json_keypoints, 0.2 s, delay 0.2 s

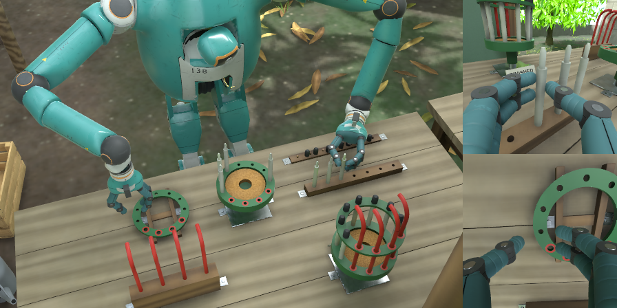R 464 -323 78, 1 0 -100, 0 100 0, 37, tips 0 -28 146, 12 27 147, -12 27 147. L 505 278 90, 82 -57 -7, -57 -82 -1, 10, tips 0 15 146, 12 -12 147, -12 -12 147. Base. Camera 1363 -259 1273, -63 16 -76, 28 96 -4
{"right": {"points": [463.0, -323.3, 198.2, 464.0, -351.4, 78.1, 464.0, -294.2, 78.3], "thumb": [0.0, -27.6, 145.7], "index": [11.5, 26.5, 146.8], "middle": [-11.5, 26.8, 146.9]}, "left": {"points": [407.2, 346.6, 98.6, 496.7, 265.8, 89.9, 513.7, 290.1, 90.0], "thumb": [0.0, 14.6, 146.0], "index": [11.5, -12.0, 146.9], "middle": [-11.5, -12.4, 147.1]}, "base": [0.0, 0.0, 0.000]}

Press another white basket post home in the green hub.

{"right": {"points": [462.7, -323.4, 198.0, 463.7, -351.7, 77.9, 463.7, -294.2, 78.2], "thumb": [0.0, -27.9, 145.8], "index": [11.5, 26.8, 146.8], "middle": [-11.5, 27.0, 147.0]}, "left": {"points": [407.1, 346.7, 98.6, 499.4, 269.8, 89.9, 510.9, 286.2, 90.1], "thumb": [0.0, -6.5, 135.6], "index": [11.5, 0.9, 140.7], "middle": [-11.5, 3.0, 139.8]}}
